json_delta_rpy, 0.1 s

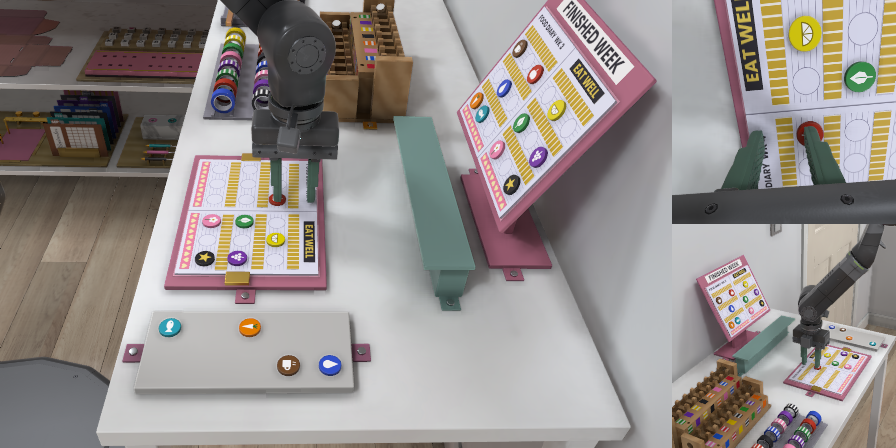R 572 45 28, -1 0 -100, -99 14 1, 36. Camera 482 -629 564, 17 73 -66, 98 -18 5

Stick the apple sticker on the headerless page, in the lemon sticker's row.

{}
